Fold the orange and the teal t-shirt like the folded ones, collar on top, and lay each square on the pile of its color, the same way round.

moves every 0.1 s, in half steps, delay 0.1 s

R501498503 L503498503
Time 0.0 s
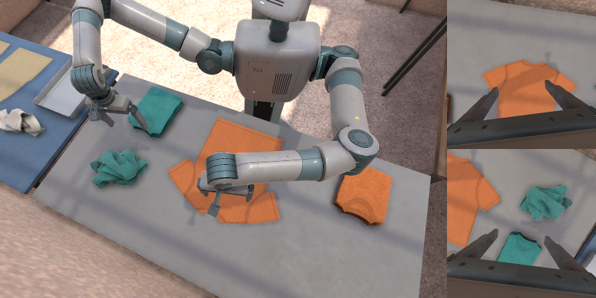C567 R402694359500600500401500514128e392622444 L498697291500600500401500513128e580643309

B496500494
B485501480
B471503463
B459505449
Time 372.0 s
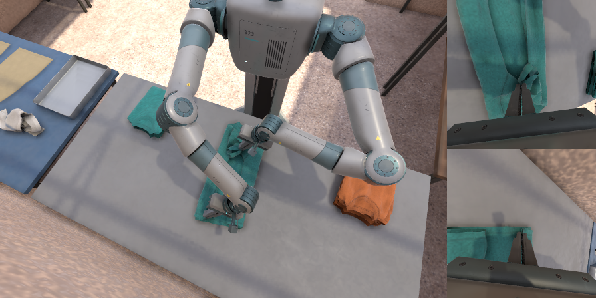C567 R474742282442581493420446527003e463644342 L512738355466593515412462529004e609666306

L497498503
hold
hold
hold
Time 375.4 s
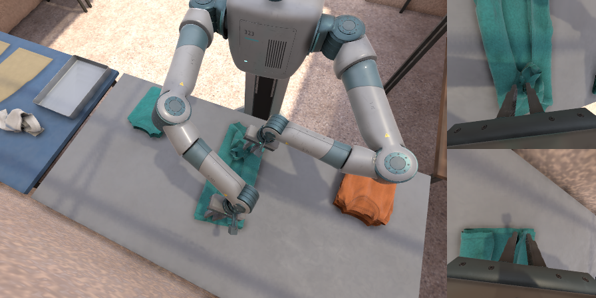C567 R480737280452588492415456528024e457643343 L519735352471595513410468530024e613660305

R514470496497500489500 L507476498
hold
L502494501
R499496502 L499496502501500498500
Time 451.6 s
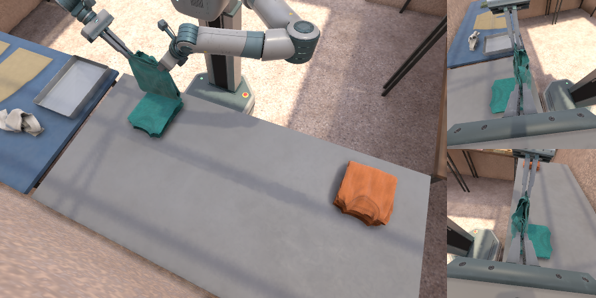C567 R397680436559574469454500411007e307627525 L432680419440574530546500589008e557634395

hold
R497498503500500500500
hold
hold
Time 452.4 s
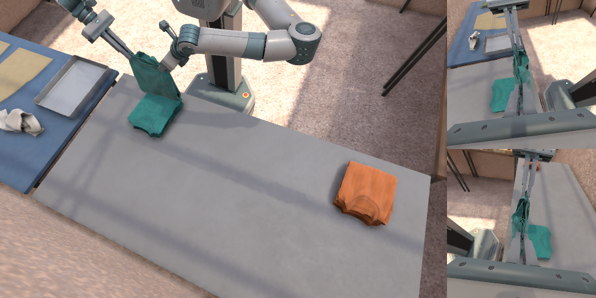C567 R398680435559575469455500411007e307627525 L432680418440574530546500589008e557634395

hold
hold
hold
hold
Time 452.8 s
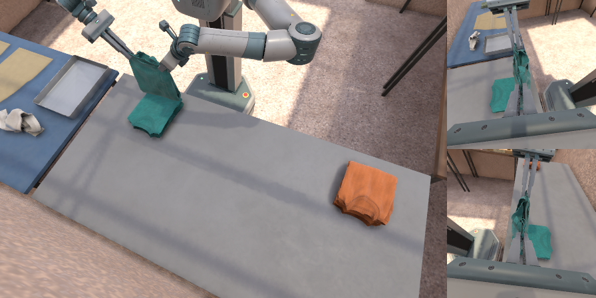C567 R398680435559574469455500411007e307627525 L432680418440574530546500589008e557634395

hold
hold
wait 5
R504502512 L503504509
R509506522 L506508515
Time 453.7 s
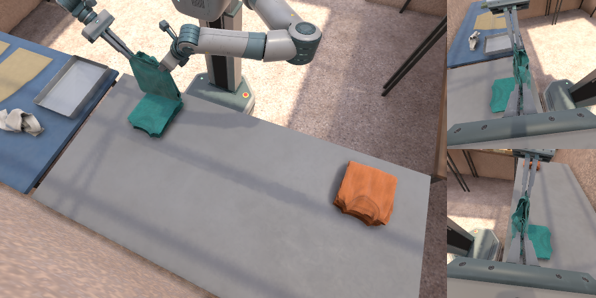C567 R398680435559574469455500411007e307627525 L432680418440574530546500589008e557634395

R511510529 L508512520
R513512530 L508512522
R512514527 L508514520
R513514525 L506514519
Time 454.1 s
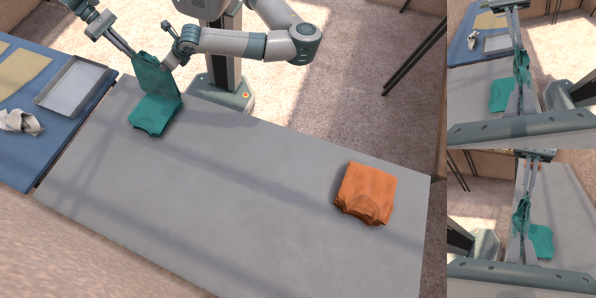C567 R399682439559574469454499411007e307628527 L433682421440574530546500589008e558635395

R509514522 L507514517
R509512522 L506514515
R508514520 L506514513
R507514517 L504514512
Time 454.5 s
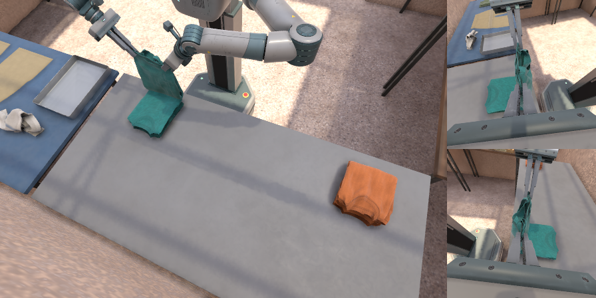C567 R401684442559574469454499411007e306629529 L434685423440574530546500589008e559636395

R506514513 L503514509
R504514508 L502514507
R503514505 L503516503
R501514503503500499500 L501516503501498498500
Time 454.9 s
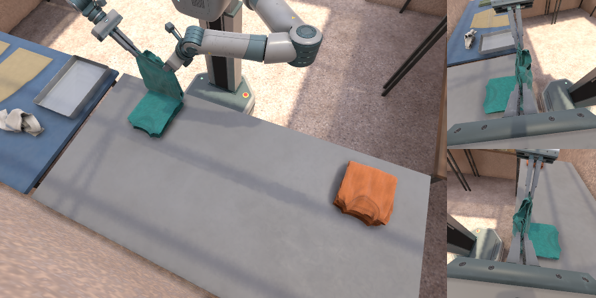C567 R401687444559574469454500411007e306630529 L434687425440574530546500589008e559637395

R501514503 L502516501
R500514500503502499500 L500514500
R500516500502502501500e500502494 L500514500503500499500
R499516497502502501500e501502492 L500516500503500497500
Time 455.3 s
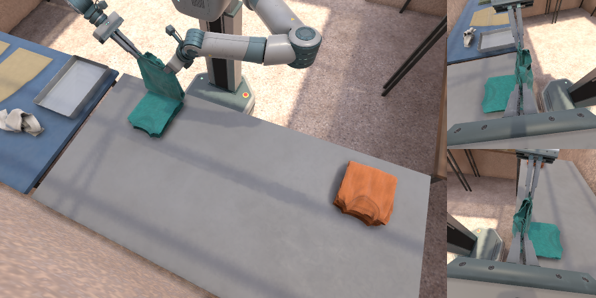C567 R401690444560574470454501411007e306631529 L434690424441575530545500589008e559639395

R497516497504502501500e505500485 L499516497504498495500
R496516492506504500500 L498516493504496495500
R493516489508504501500 L496516488504496493500
R492516485508504501500 L492516485504496493500
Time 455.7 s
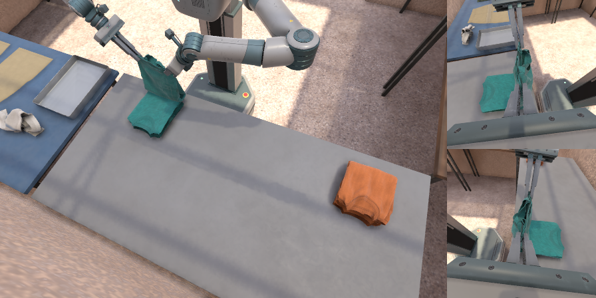C567 R401692443559575471453503412007e306631527 L434692424442575531544497590008e557640394

R490516480510504501500 L490518480504496493500e475498492
R487516477508504501500 L490518480504496493500e475496492
R491512482506504500500 L492512485e481498494
R495506490 Le489500496
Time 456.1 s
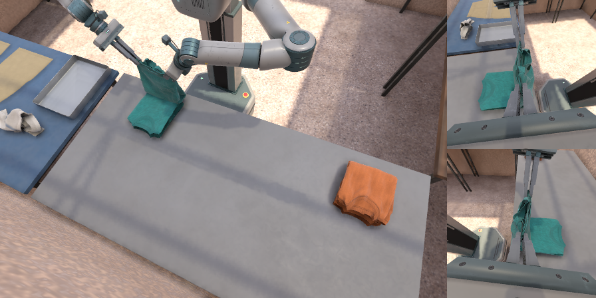C567 R399695440558577474451507413007e307632523 L432696420444577532542493590008e554639393

hold
hold
hold
hold
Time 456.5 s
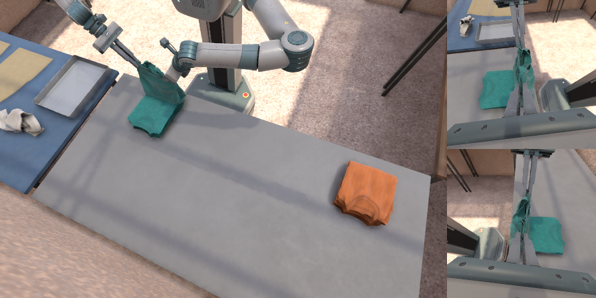C567 R399696439558577474451508413007e307632523 L432696420445577532542492591008e554639393

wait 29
R497498497503500499500 L497498495501498496500
R495498490506502500500 L495498490504498495500
R492498485508504501500 L492498485504496493500
R491498482508504501500 L492500485504496493500
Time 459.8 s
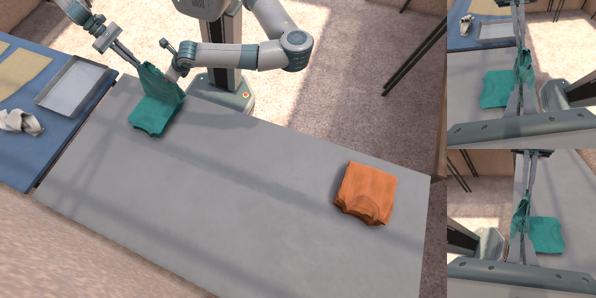C567 R398696438558577475450510414007e308632521 L431696419446577533541490591008e552639392

R492498480508504501500 L491500482504496493500
R490500480508504501500 L491500482504496493500
R488500479508504501500 L490500480504496493500
R489502477509504499500 L490502480504496493500
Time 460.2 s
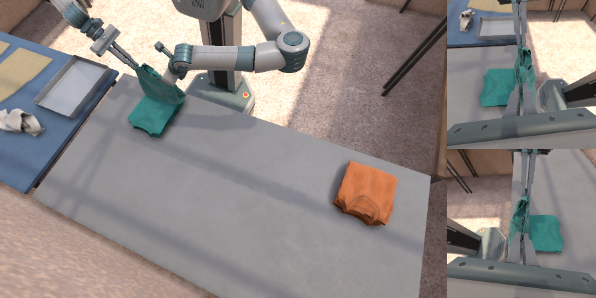C567 R396696434557579478448514415007e309632518 L430696415448579534538486591008e549639391

R489504477511506499500 L489504477505496491500
R489510475513508500500e511496468 L489510477508494488500
R488518473515508501500 L487518475509492486500
R487526470516508501500 L487526475509492486500
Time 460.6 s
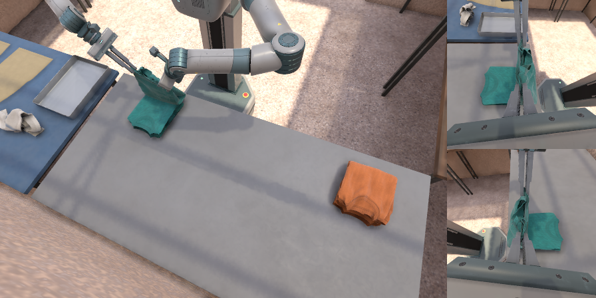C567 R394697430557580481446519418007e310631513 L428697412451580535535481592008e545639390

R485534470516508501500 L488532473509492486500
R487536470516508501500 L488536473509492486500
R490526480513506500500 L490526480
R495514490 L496514488
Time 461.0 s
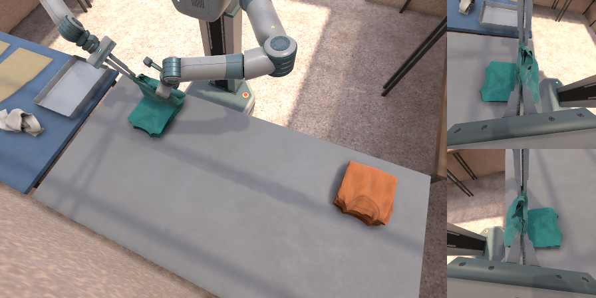C567 R392703425556581486443526422007e312633507 L425703407456582538530474592008e539641389

R499504497 L499504497
hold
hold
hold
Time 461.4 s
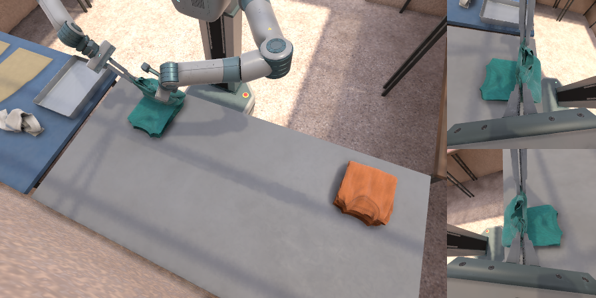C567 R392704424556582487442528423007e312634506 L425704406457582538528473592008e539641389

R503490509496498501500 L506490508499502504500
R509480518491498501500 L509480518496504507500
R513472525489496501500 L513472523493504508500
R513470530487494500500 L514470528492506510500
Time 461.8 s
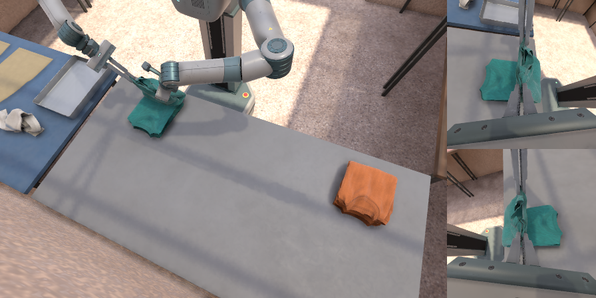C567 R392702425556581485442526422007e312633509 L426703407456581537530474592008e541641389

R513470530487494500500e491490527 L515470526492506510500e521488507
R512472527487494500500e491488527 L513472523492506510500e525488508
R513472525487494500500 L511472523492506510500
R513472525487494500500 L511472523494506511500
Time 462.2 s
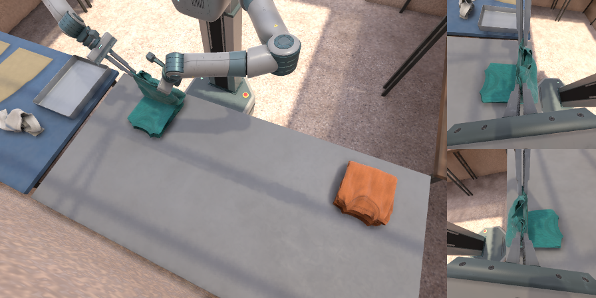C567 R394698430557580481445520419007e310631514 L427698411452581535534480592008e545639390

R511470525487494500500 L511470523494506511500
R511468525485492499500 L509468522492506512500
R513468525485492499500 L511468523492506512500
R513468525485492499500 L512468521492506512500
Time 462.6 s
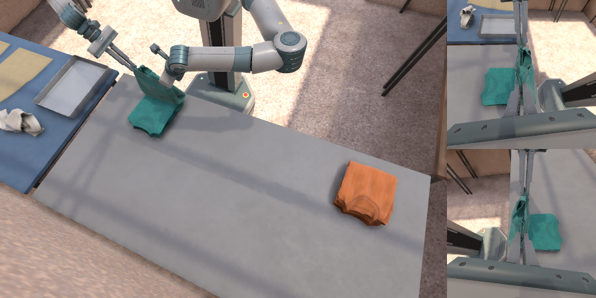C567 R396694433557579478448514416007e309630519 L429694414448579534538486591008e549638392

R513468523485494499500 L510468520492506512500
R512470521484494499500 L509470518491506514500
R509476518484492499500 L508476515491508514500
R508482515485492499500 L506482513492508512500
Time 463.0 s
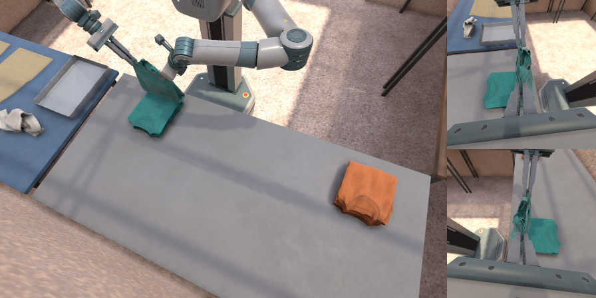C567 R398689437559577473451507413007e307630523 L430689417444577532542493591008e554637393

R505490510489494501500 L505490510495506509500
R504494508
hold
hold
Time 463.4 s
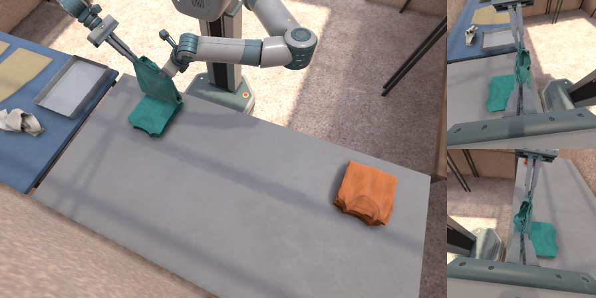C567 R398688438559575471454502411007e307630525 L431688418442575531545498589008e556638394

hold
hold
R499502502 L499500502
R499504502 L499504502
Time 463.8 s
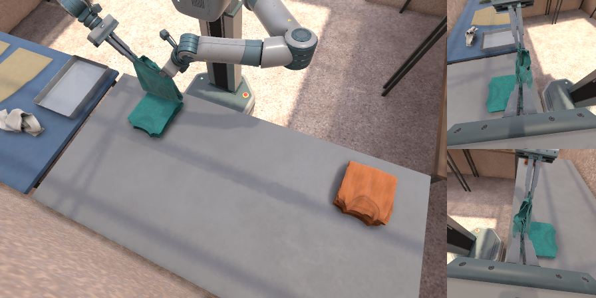C567 R398687438559575471454502411007e307630526 L431688419441575531545498589008e556638394

R499510502502502501500 L499510502501498498500
R500514500 L500514500
R500518500e504502489 L500516500
R499518497502502501500 L499518497501498498500
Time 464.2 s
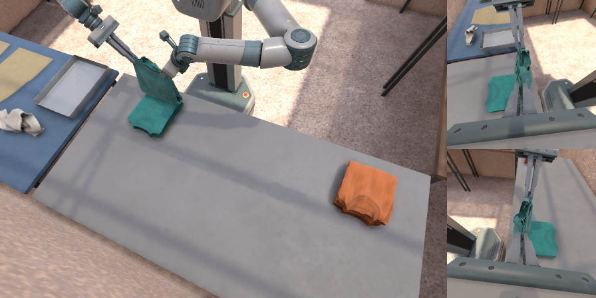C567 R398689438559575471453502412007e307631525 L431689418442575531544497590008e555639393

R497518495504502499500 L497518495501498496500
R495516490508504501500 L497518491504496493500e483496494
R492516485511504499500 L494516485505496491500e477496492
R490516480511506499500 L492516480505496491500
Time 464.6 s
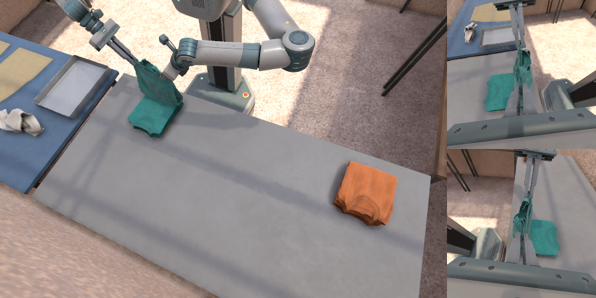C567 R397692437559576472452505412007e307631523 L430692417443576532543495590008e553639393

R487516475511506499500 L489516477505496491500
R485518474512506502500 L489518477506494489500
R486518472514506503500 L487518475508494488500
R486518472516508501500 L487520475509492486500
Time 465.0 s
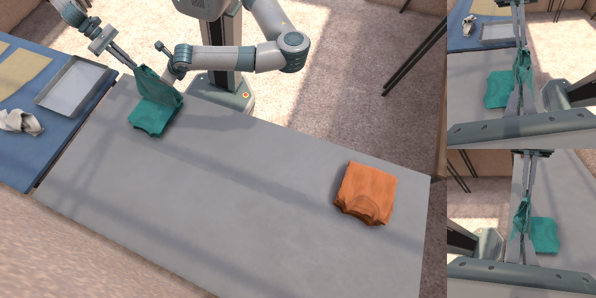C567 R395695433558578476450511414007e308632518 L428695414446578533540489591008e549639391

R488520473517508499500 L487520475509492486500
R486522472517508499500 L487520475509492486500
R487522470517508499500 L488522473509492486500
R486522472516508501500e517500455 L487522475509492486500
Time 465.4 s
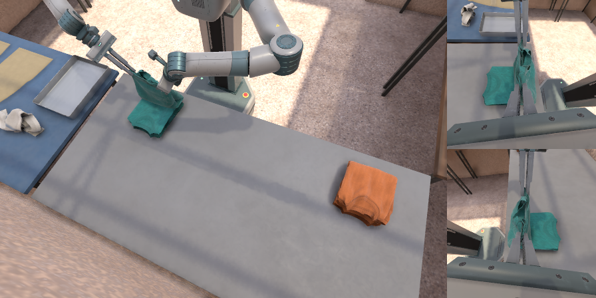C567 R393699428557580481446519418007e310633512 L426699409451580535536482592008e543640390

R492516480512508502500 L492516480
L495508490504496493500
hold
hold
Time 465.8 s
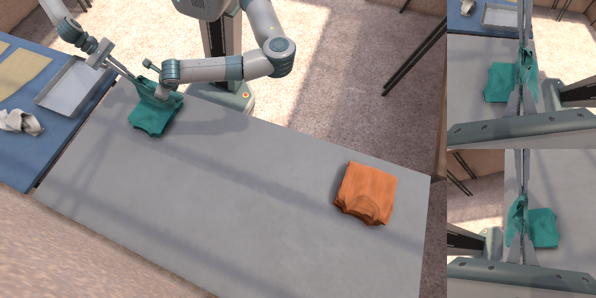C567 R392702425556581484443524421007e312632509 L425702406454581537532476592008e540641389

R499498502500500500500
R500498500
hold
hold
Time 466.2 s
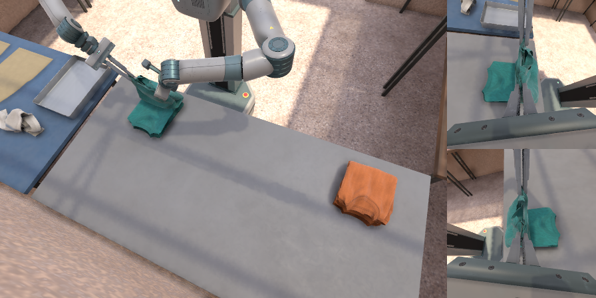C567 R391701424556581484443524421007e312632508 L425702406455581537531476592008e540641389

hold
hold
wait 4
R495510490508504501500 L495510490504498495500
R491520478517506499500 L490520480508494488500
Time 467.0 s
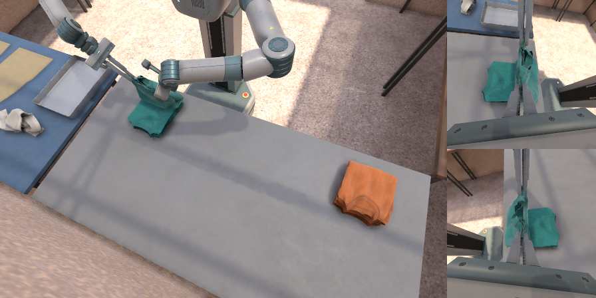C567 R391702424556581484443524422007e312632508 L424702406455581537531475592008e540641389

R485530468523510499500 L485530470512490483500e446506491
R482534465525512500500 L484534465513490479500e440508491
R484534465525512500500 L484536467513488479500e440510491
R485534468523512501500 L487536470513488479500e437514492
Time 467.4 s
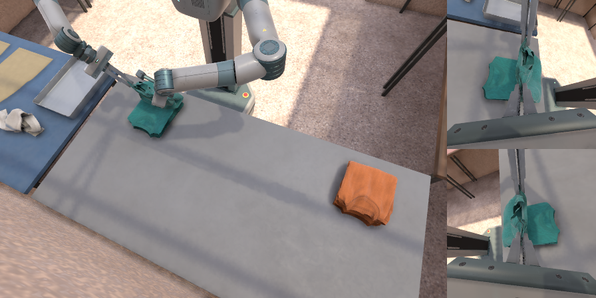C567 R389707419556583492439535429007e315634500 L422707400461583541524466591008e532642387

R485536468523512501500 L487536470513488479500e439514492
R485538468523512501500 L487538470513490479500e434516495
R485540470525512500500 L487540470513490479500
R485540470525512502500 L486540472513490481500
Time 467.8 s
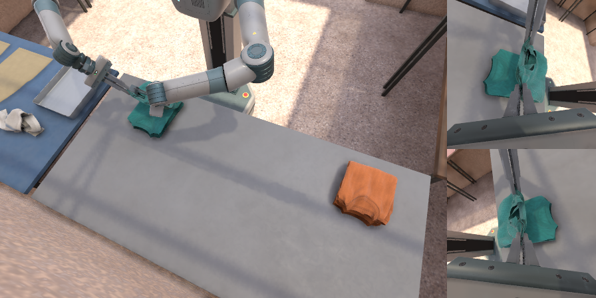C567 R386713413556583500435543438007e320637492 L420713395468583545514457589008e523644387

R486540472523512501500 L488540473513490481500
R486540472523512501500 L490540473513488481500
R487536475523512501500 L489536475513488479500
R489536477523510499500 L489536477511490478500
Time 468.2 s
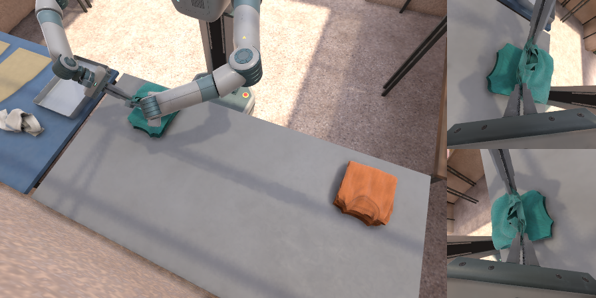C567 R384720409556583507431551448007e325642484 L417720391474583550504449586008e514648387

R489532477521510501500e541524446 L490534480510492482500
R490532480518508502500 L491530482509492486500
R492530480515508501500 L493528483508492488500e443520506
R493528483515506501500 L493528483506494487500
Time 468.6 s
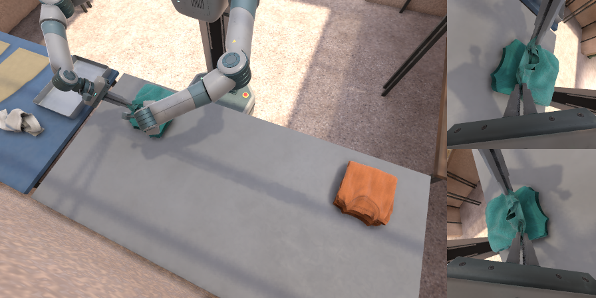C567 R382725405556582514429556457007e331645477 L416725387479582554495444583008e505652387

R491526482513506500500 L492526485506494487500
R492526485514506503500 L492526485506494487500
R492524485514506503500 L494524485506494487500
R494522487514508503500 L496522488506494489500
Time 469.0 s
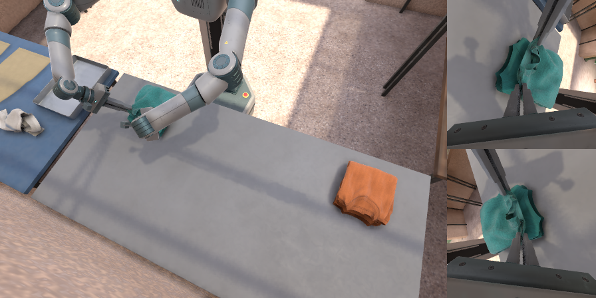C567 R381730402557581518428559464007e336649472 L414730385483581557489441580008e497654389

R495520490513508500500 L497520491508494490500
R494518492513506500500 L496518492508494490500
R498512493508504501500 L497512495
R499506497 L499506497502498494500
